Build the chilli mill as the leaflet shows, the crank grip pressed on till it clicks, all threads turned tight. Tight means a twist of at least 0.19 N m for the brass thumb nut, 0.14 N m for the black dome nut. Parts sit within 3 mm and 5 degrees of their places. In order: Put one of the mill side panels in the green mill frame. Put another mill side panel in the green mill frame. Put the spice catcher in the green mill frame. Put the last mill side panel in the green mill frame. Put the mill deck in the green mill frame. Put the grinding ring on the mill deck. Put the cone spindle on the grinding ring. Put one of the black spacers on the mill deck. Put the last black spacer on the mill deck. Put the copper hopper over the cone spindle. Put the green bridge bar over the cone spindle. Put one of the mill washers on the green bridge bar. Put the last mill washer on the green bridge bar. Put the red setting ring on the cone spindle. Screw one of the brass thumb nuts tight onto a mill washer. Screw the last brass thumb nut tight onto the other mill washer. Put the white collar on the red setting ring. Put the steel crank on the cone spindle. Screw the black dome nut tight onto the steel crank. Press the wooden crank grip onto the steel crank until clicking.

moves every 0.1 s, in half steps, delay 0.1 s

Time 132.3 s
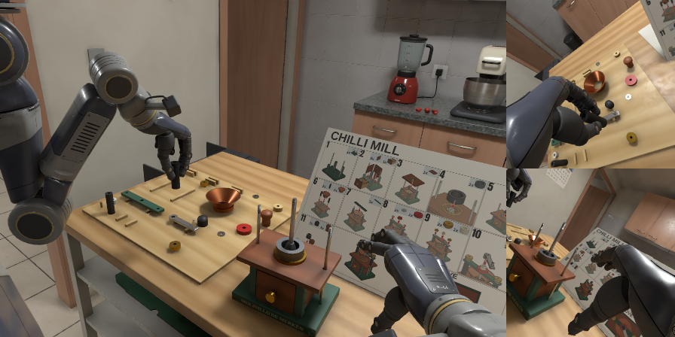C523 R544590355483575563500436576096t515488623i521606624m504606625r487607622l472604602e485567277 L459581427501600500448500415009t515466624i523444625m506441625r490458556l478459551e401593400

L514496492e521498480
L511496491500502500500e520498483
L511494491e520498483
L513494490500502500500e520496483
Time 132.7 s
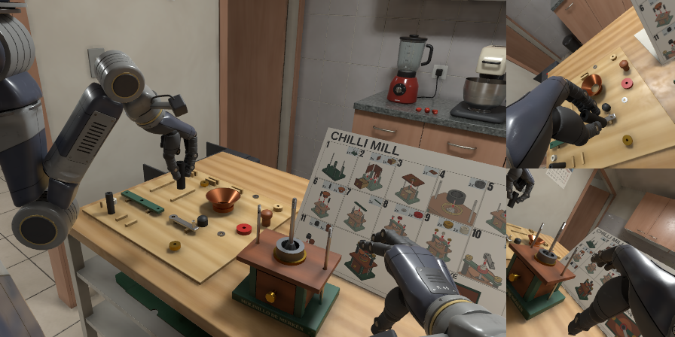C523 R544590355483575563500436576096t515488623i521606624m504606625r487607622l472604602e485567277 L463579424500600500447500415009t515466624i523444625m506441625r490458556l478459551e406592396

L513496490e518496487
L514494489500502500500e522496486
L540486473500504500500e548490471
L569476453499506498500e572480453
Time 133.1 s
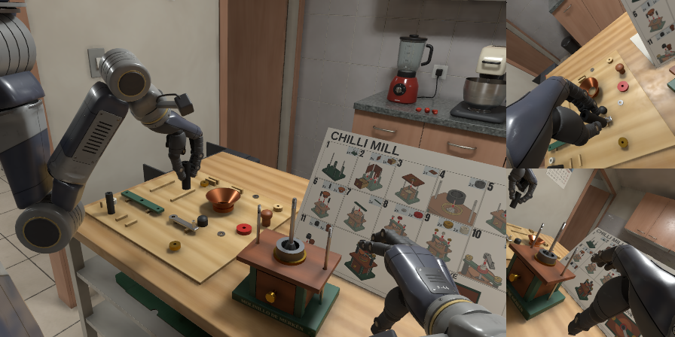C523 R544590355483575563500436576096t515488623i521606624m504606625r487607622l472604602e485567277 L466578422500600500446500416009t515466624i523444625m506441625r490458556l478459551e410591392

L582472443499508498500e577472453
L585470443500508500500e571466454
L584470446502508499500e563460445
L581472445501508497500e552456433
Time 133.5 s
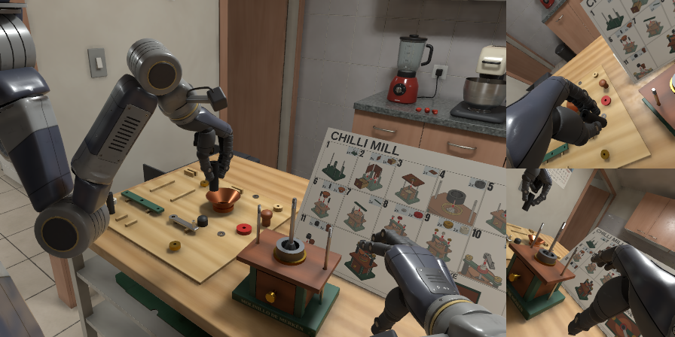C523 R544590355483575563500436576096t515488623i521606624m504606625r487607622l472604602e485567277 L484573411500600500441500419009t515466624i523444625m506441625r490458556l478459551e426586382

L569476453499508498500e541456433
L558480460500506500500e530458442
L540496473500504500500e512476467
L522512486499504498500e498496489
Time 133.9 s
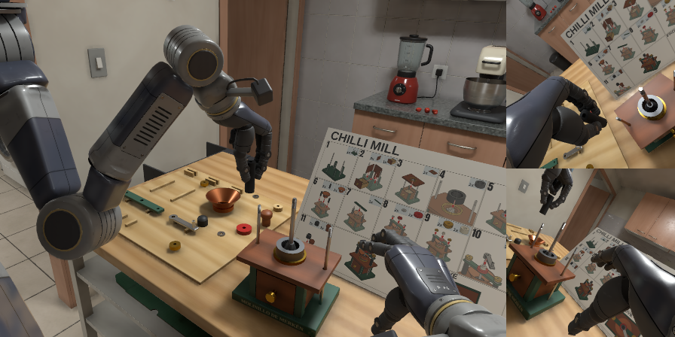C523 R544590355483575563500436576096t515488623i521606624m504606625r487607622l472604602e485567277 L500567400500600500437500423009t515466624i523444625m506441625r490458556l478459551e436576368

L507512496
L498504501
hold
hold
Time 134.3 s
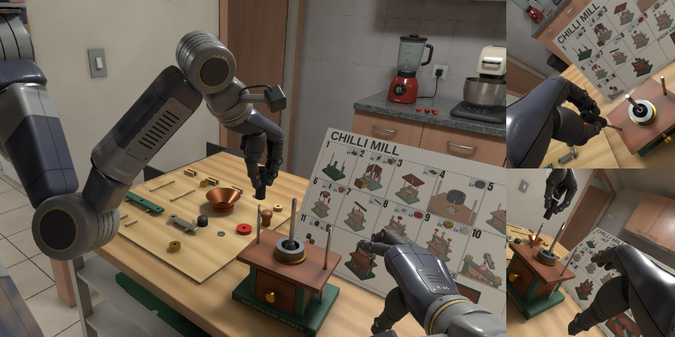C523 R544590355483575563500436576096t515488623i521606624m504606625r487607622l472604602e485567277 L504569398500600499435500424009t515466624i523444625m506441625r490458556l478459551e435575367

hold
L497502499502500499500
L496508500
L496510500
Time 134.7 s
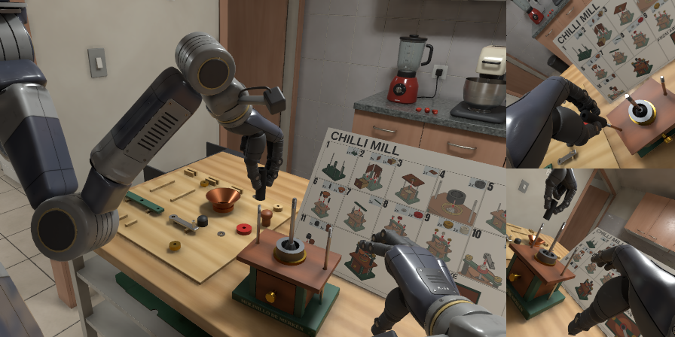C523 R544590355483575563500436576096t515488623i521606624m504606625r487607622l472604602e485567277 L504570397501600500435501424009t515466624i523444625m506441625r490458556l478459551e435576367

L498508501502500499500
L498508501
L496508500
L496508500
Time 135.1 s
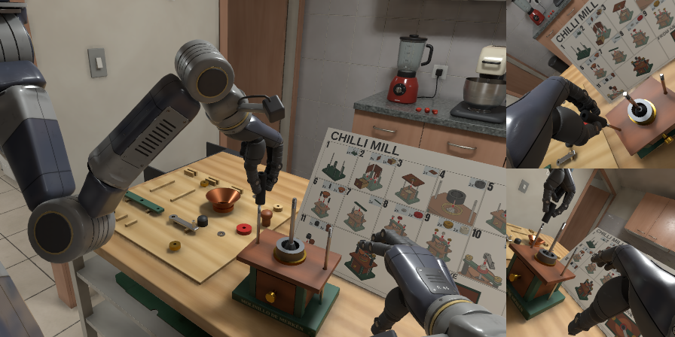C523 R544590355483575563500436576096t515488623i521606624m504606625r487607622l472604602e485567277 L504572397501600501435502424009t515466624i523444625m506441625r490458556l478459551e433577367

L497508502
L497508502
L498506501
L498504501
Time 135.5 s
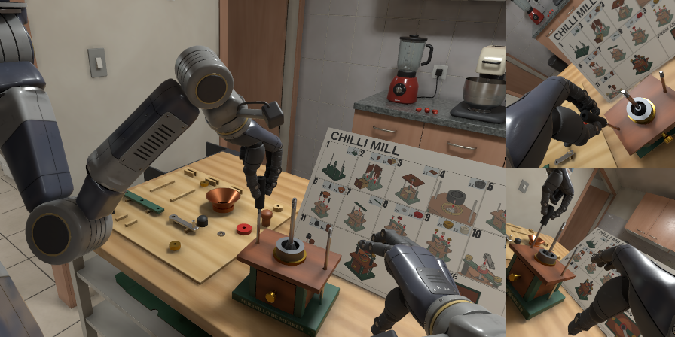C523 R544590355483575563500436576096t515488623i521606624m504606625r487607622l472604602e485567277 L504574397501600501435501424009t515466624i523444625m506441625r490458556l478459551e432578368

Lt500487496i499508497r500499500
hold
hold
hold
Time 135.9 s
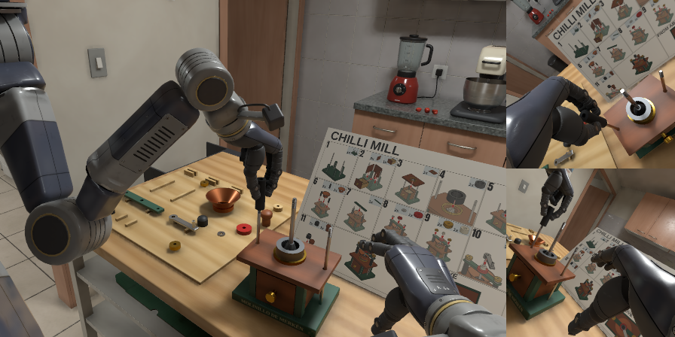C523 R544590355483575563500436576096t515488623i521606624m504606625r487607622l472604602e485567277 L504575397501600501435501424008t515466624i524444625m506441625r490457556l478459551e431578368

hold
L497498502
hold
hold
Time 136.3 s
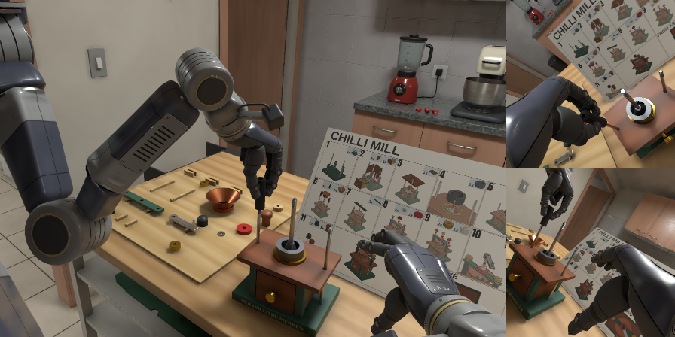C523 R544590355483575563500436576096t515488623i521606624m504606625r487607622l472604602e485567277 L504574397501600501435501424008t514466624i524445625m506441625r490457556l478459551e431578368

L496518500501500502500
L496538500
L496552500
L496558500502500499500t502487496
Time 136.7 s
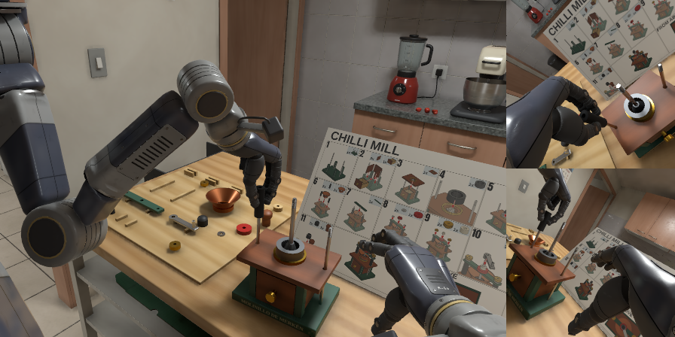C523 R544590355483575563500436576096t515488623i521606624m504606625r487607622l472604602e485567277 L504580397500600502435501424008t514466624i524445625m506441625r490457556l478459551e429580369

L497556502
L497550502
L497536499
L497520499500500500500t502490497i498505498m500505498
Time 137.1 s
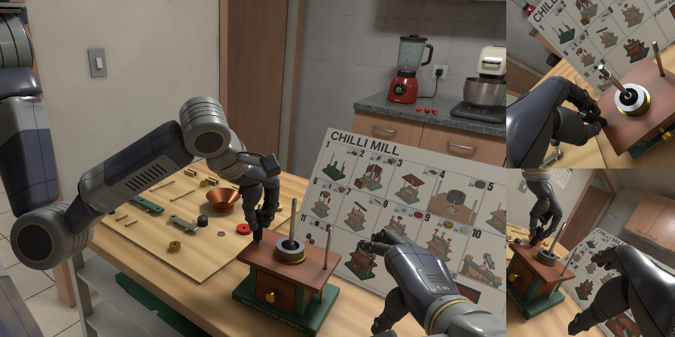C523 R544590355483575563500436576096t515488623i521606624m504606625r487607622l472604602e485567277 L503591397500600503435502424008t515466624i524445625m506441625r490457556l478459551e421585373

Lt501497499i499502499m500502499
L497500502t500501500i500499500m500499500
Lt500502500i501498500m500498500
Lt500503500i500497500m500497500
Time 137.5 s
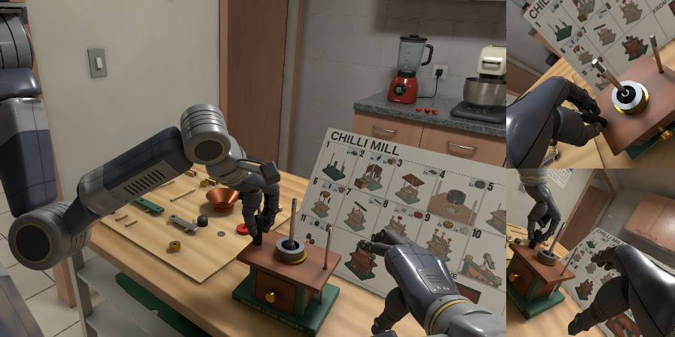C523 R544590355483575563500436576096t515488623i521606624m504606625r487607622l472604602e485567277 L503594397500600503435502424011t515468624i524443625m506440626r490457556l478459551e420586374

Lt500504500i500496500m500496500
Lt500505500i500492500m500494500r500502503l500500503
Lt500503500i500493500m500496500r500502506l500501503
Lr500500505l501502506
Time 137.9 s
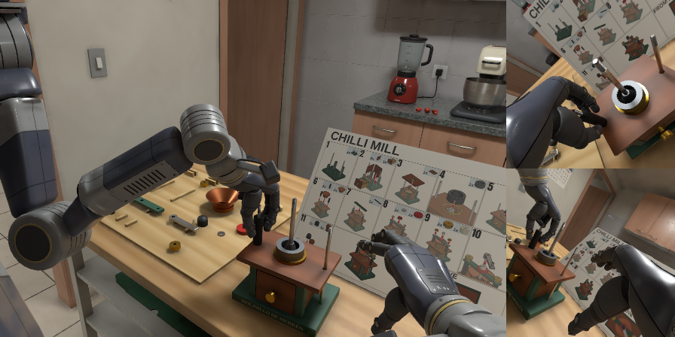C523 R544590355483575563500436576096t515488623i521606624m504606625r487607622l472604602e485567277 L503594397500600503435502424021t515472624i524437625m506435625r490458558l478459552e420586374

Lr500500503l500501504
Lr500500502l500500503
Lr500500502l500500502
Lr500500502
Lr500500502
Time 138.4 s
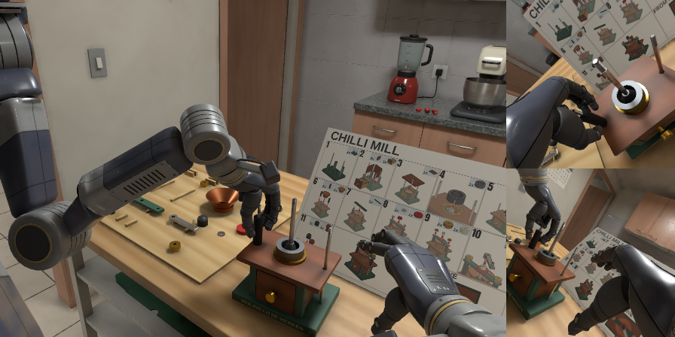C523 R544590355483575563500436576096t515488623i521606624m504606625r487607622l472604602e485567277 L503594397500600503435502424024t515473624i524434625m506434626r490459563l478460558e420586374

Ll500500501
L498494501r500501501
L498470501r500501501
L495446503t500502500i499498500m500498500l501501501
L487446506500498500500r500500501
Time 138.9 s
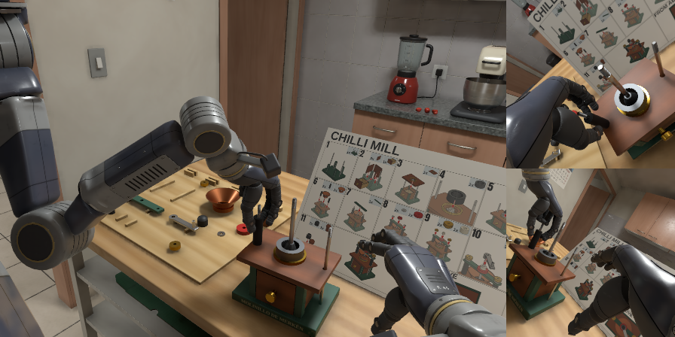C523 R544590355483575563500436576096t515488623i521606624m504606625r487607622l472604602e485567277 L503589397500600503435502424024t515473624i524434625m506434626r490460565l478460559e421585373

L475462513500496500500
L457482529500494500500
L438502540500494500500
L424512549500494500500
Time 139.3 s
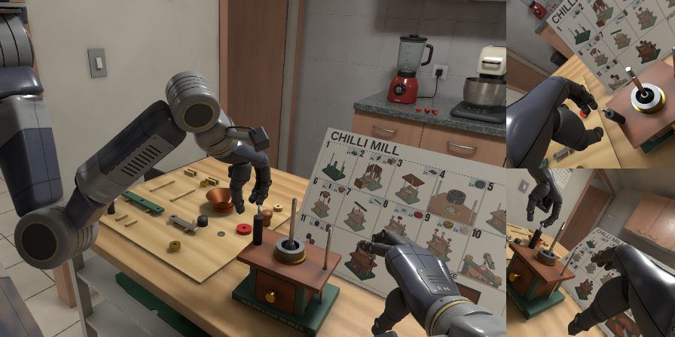C523 R544590355483575564500435576096t515488623i521606624m504606625r487607622l472604602e485567277 L497583401500600503438502422028t515475624i523432625m506432626r490460566l479461560e423584373

L413516553498492501500
L410516556498492501500
L410516556500492500500
L411516557500490500500
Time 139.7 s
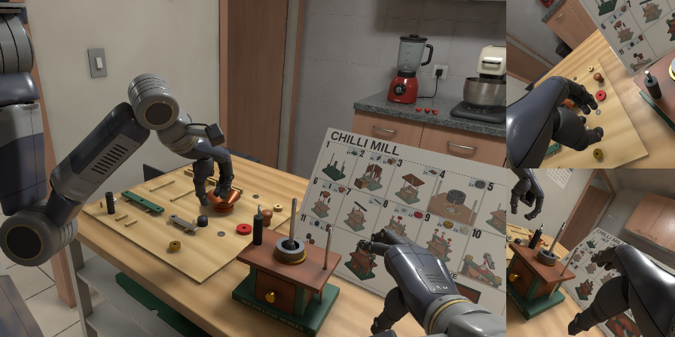C523 R544590355483575563500436576096t515488623i521606624m504606625r487607622l472604602e485567277 L478586413500600502442502418028t515475624i523432625m506432626r490459566l479461560e410590382

L411516557498490501500
L411516554498492501500
L411516554500492500500
L411518557501490502500e381474571
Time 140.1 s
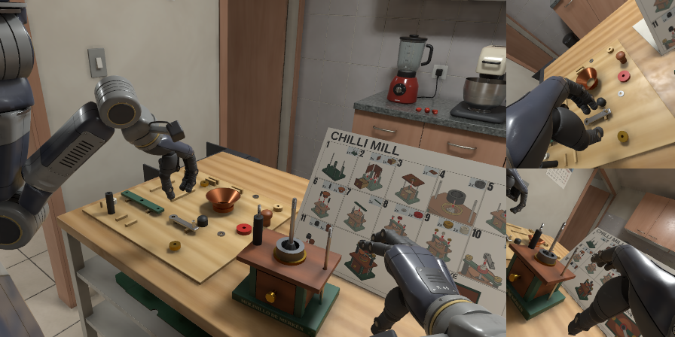C523 R544590355483575563500436576096t515488623i521606624m504606625r487607622l472604602e485567277 L459590425500600501448501415028t515475624i523432625m506432626r490459566l479461560e390592396

L410518556500490500500
L411516554500492500500
L410516556498492501500
L410516553498492501500
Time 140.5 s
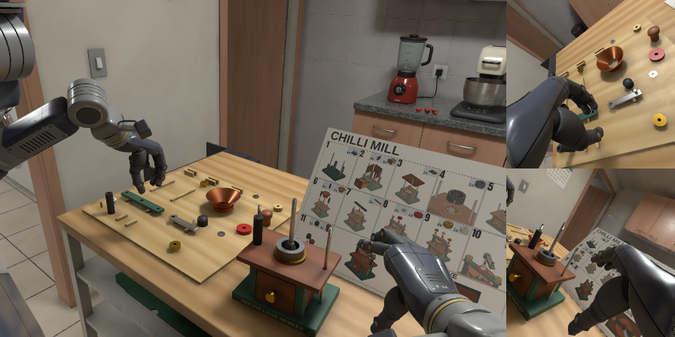C523 R544590356483575563500436577096t515488623i521606624m504606625r487607622l472604602e485567277 L439594438500600501454501411028t515475624i523432625m506432626r490459566l479461560e361583408

L410516553500492500500e397416458
L410516553500492500500e413416450
L411518554500490500500e445438433
L418516553500490500500e480476418
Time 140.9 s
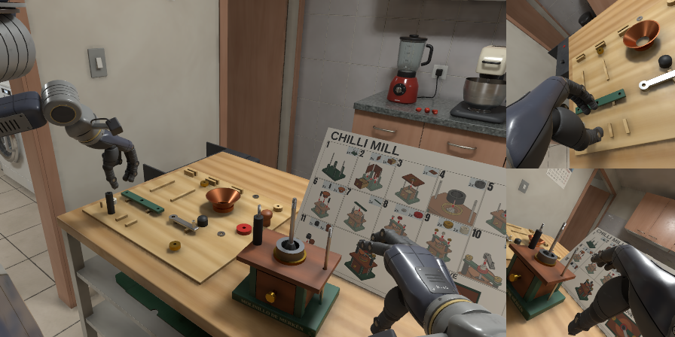C523 R544590355483575563500436576096t515488623i521606624m504606625r487607622l472604602e485567277 L419598450500600500460500408028t515475624i523432625m506432626r490459566l479461560e338565399

L422514548500492500500e509502419
L437510539500494500500e515510441
L456508527e508504471
L475504513e499498491
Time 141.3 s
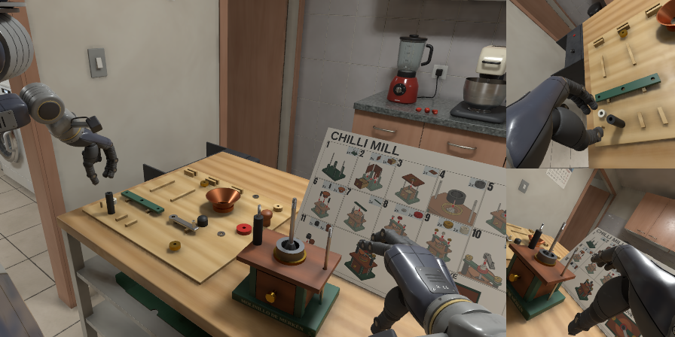C523 R544590355483575563500436576096t515488623i521606624m504606625r487607622l472604602e485567277 L404601460500600500465500406028t515475624i523432625m506432626r490459566l479461560e337562383

Le499498498
L497500499
hold
hold
hold
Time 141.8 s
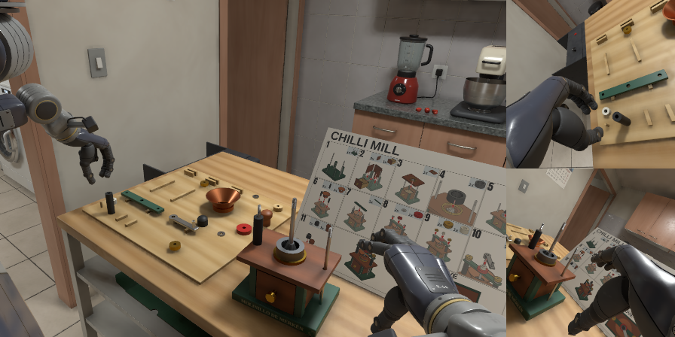C523 R544590356483575563500436577096t515488623i521606624m504606625r487607622l472604602e485567277 L402601461500600500465500406028t515475624i523432625m506432626r490459566l479461560e337562382

L499500498
L501502497
hold
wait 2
L513524494500498500500
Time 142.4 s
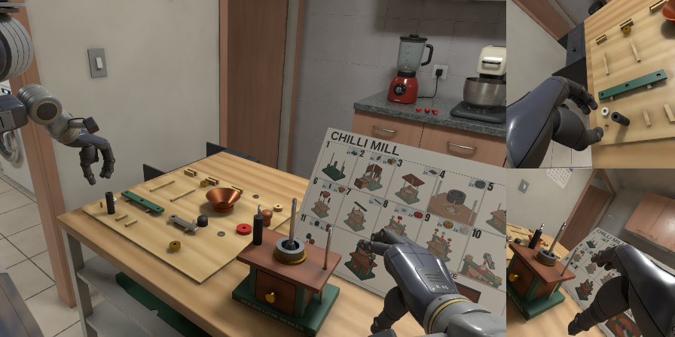C523 R544590356483575563500436577096t515488623i521606624m504606625r487607622l472604602e485567277 L403601461500600500465500406028t515475624i523432625m506432626r490459566l479461560e338562382

L524548490
L527554490502500499500
L521552492502500499500t500495500i500504500m500505500
L511542495t500494500
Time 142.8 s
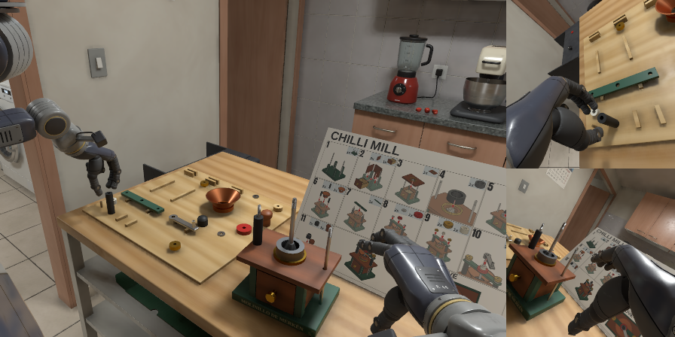C523 R544590356483575563500436577096t515488623i521606624m504606625r487607622l472604602e485567277 L407610459500600500466500406028t515475624i523432625m506432626r490459566l479461560e341566380

L503530498i500505500m500506500
L499516498t500495500i500505500m500506500
Lt500496500i500505500m500506500
Lt500495500i500505500m500506500
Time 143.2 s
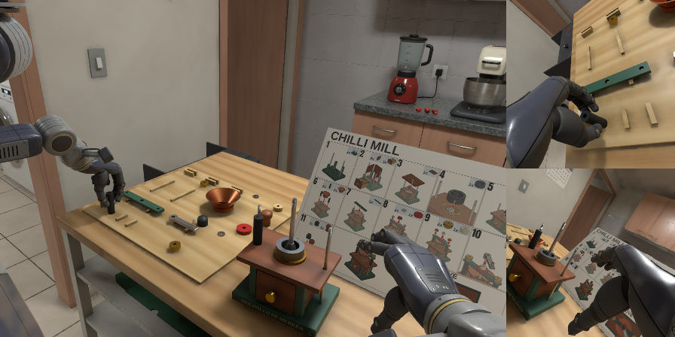C523 R544590356483575563500436577096t515488623i521606624m504606625r487607622l472604602e485567277 L409617458500600500466500406017t515469624i523436625m506437626r490459566l479461560e343567379

Lt500501500i500505500m500501500
Li500505500m500500499
Li500505500
Lt500496499i500501500m500502499
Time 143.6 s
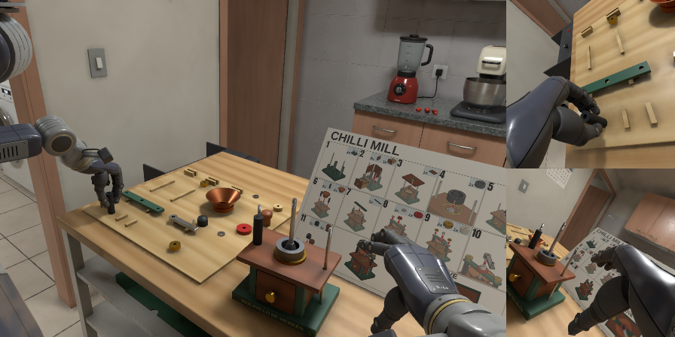C523 R544590356483575563500436577096t515488623i521606624m504606625r487607622l472604602e485567277 L409617458500600500466500406013t515469625i523443626m506441626r490459566l479461560e343567379

Lt501491498i500501499m500504499r500500499l500500499
Lt501489497i499502498m500505498r500500497l500500497
Lt501491498
Li499504498r500500497l501500497
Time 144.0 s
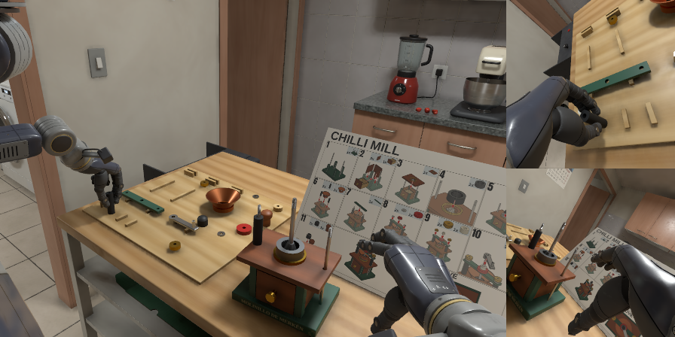C523 R544590356483575563500436577096t515488623i521606624m504606625r487607622l472604602e485567277 L409617458500600500466500406010t515468625i524443626m506442626r490460566l479461559e343567379

Lt501491497i499505498m500505498r500500497l501499497
Lt501490497
Lr500500497l500500498
L498498501r499500497l500500498
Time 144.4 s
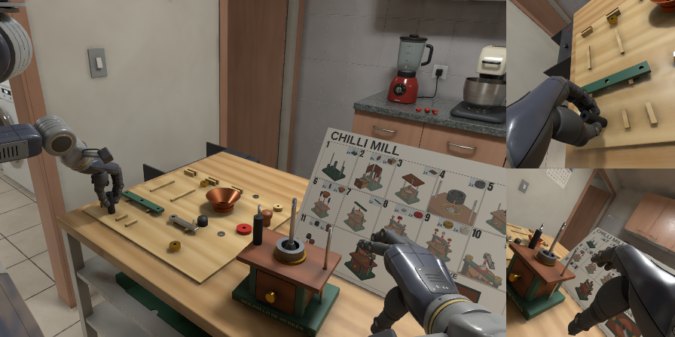C523 R544590356483575563500436577096t515488623i521606624m504606625r487607622l472604602e485567277 L409617458500600500466500406009t515467624i523444625m506442625r491460561l479460555e343567379

hold
Lr500499498l500499498
hold
hold
L499476498i499504499r499499499l500499499e494496509
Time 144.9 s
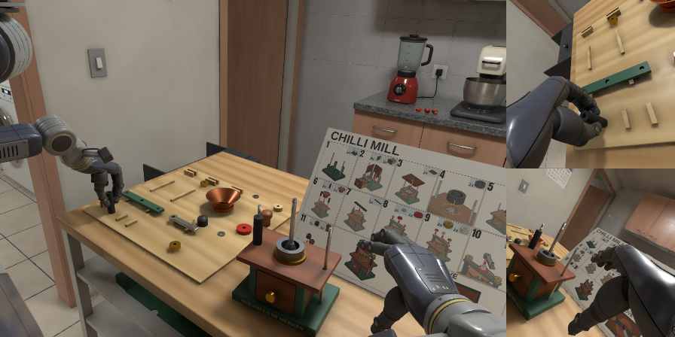C523 R544590356483575563500436577096t515488623i521606624m504606625r487607622l472604602e485567277 L409617458500600500466500406009t515467624i523444625m506442625r490459558l479460552e343567379

L502454496
L516450488500504500500
L535454476500506500500r500499499l500499499
L557460463500508500500
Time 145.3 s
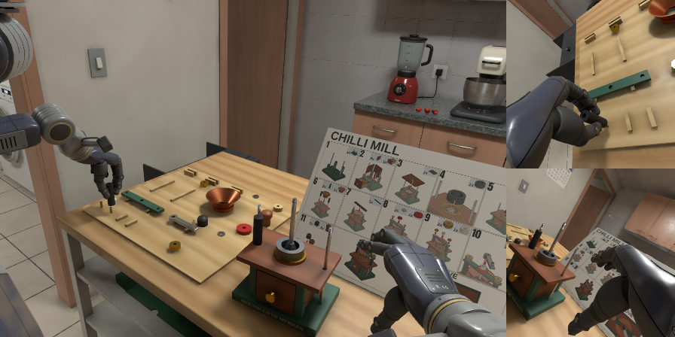C523 R544590356483575563500436577096t515488623i521606624m504606625r487607622l472604602e485567277 L410610458500600500466500406009t515467624i523443625m506442625r490458557l478459551e342567381

L572464453500508500500
L577464450500508500500e547548546
L579462449500510500500t501489497i499506498m500507497e562554551
L578462447498510501500t501488497e583560547
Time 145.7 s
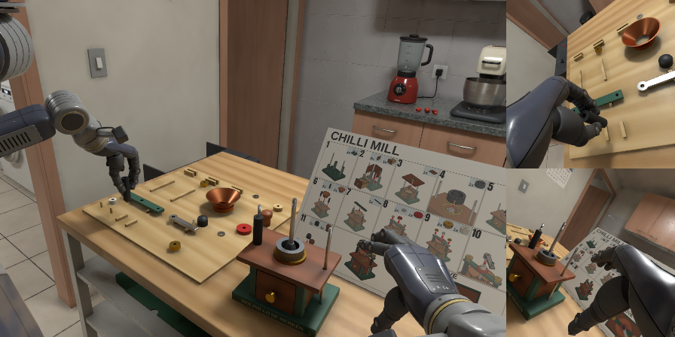C523 R544590355483575563500436577096t515488623i521606624m504606625r487607622l472604602e485567277 L426601448500600501459501409009t515467624i523443625m506442625r490457556l478458551e349575388

L578464447498510501500t501487496e603560538
L579464449499508498500i499506498m499507497e620556523
L579464449499508498500
L579464449500510500500
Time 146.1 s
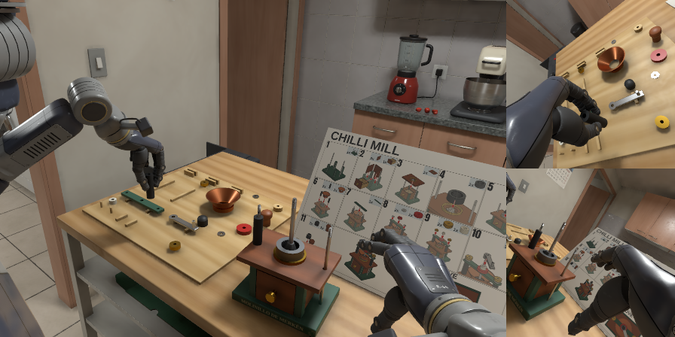C523 R544590356483575563500436577096t515488623i521606624m504606625r487607622l472604602e485567277 L442593438500600500454500411009t515467624i524444625m507442625r490457556l478458551e371588396

L578462447500510500500t501489497i499505498
L578462447500510500500t501491498i499504499m500505498
L579462449500510500500
L580462451498510501500
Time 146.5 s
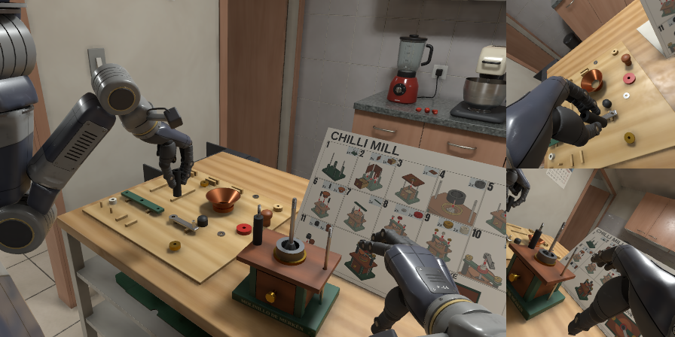C523 R544590355483575563500436577096t515488623i521606624m504606625r487607622l472604602e485567277 L462584425500600501447501415009t515467624i524444625m506442625r490457556l478458551e399593392

L579462449499510498500
L577462450499510498500
L577464450499510498500
L580462451499510498500e573460458
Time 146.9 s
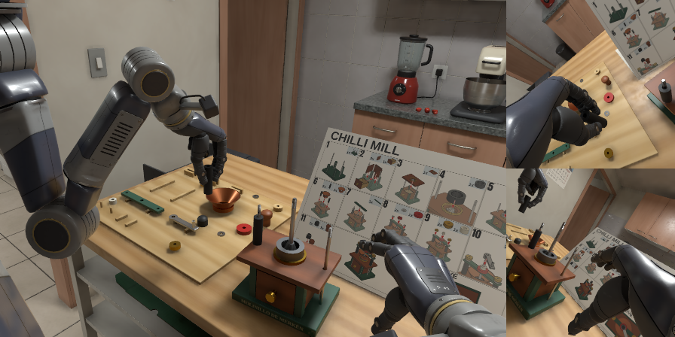C523 R544590355483575563500436576096t515488623i521606624m504606625r487607622l472604602e485567277 L480576414500600500441500420009t515467625i524444626m506442625r490457556l478458551e421588385

L578462452500508500500e564452440
L577462450500508500500e554446427
L577462450501510497500e547440424
L579464449501510497500e543440436
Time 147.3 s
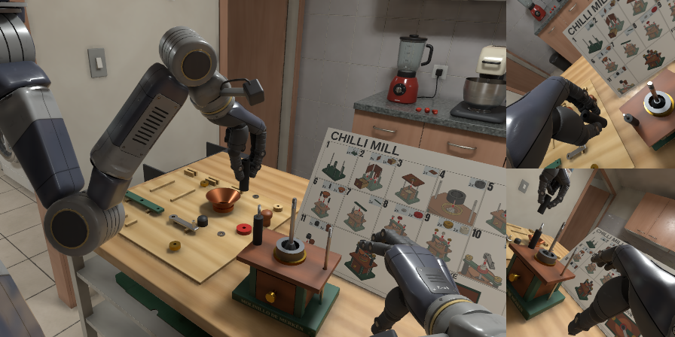C523 R544590355483575563500436576096t515488623i521606624m504606625r487607622l472604602e485567277 L499567402499600500435500424009t515467625i524444626m506442625r490457556l478458551e436577372

L577464450499510498500e544442461
L577462450499510498500t500489497i499506498m500506497e546442479
L577466453499510498500t501488496m500507497
L572484456499510498500t501487496
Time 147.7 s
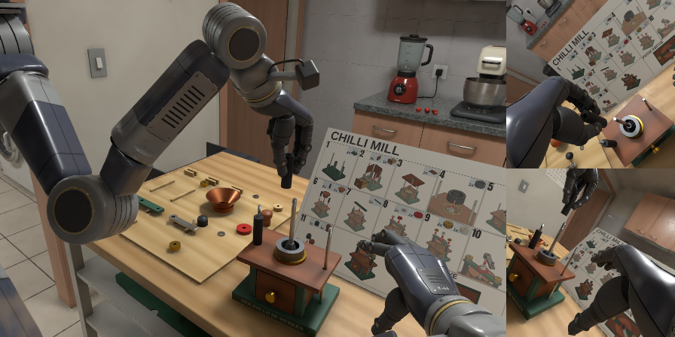C523 R544590355483575563500436576096t515488623i521606624m504606625r487607622l472604602e485567277 L517559391500600500429500429009t515467625i524444626m506442625r490457556l478458551e445564362

L562506460501510497500
L543530471501508497500
L527548483499504498500
L513554494499504498500t501489497
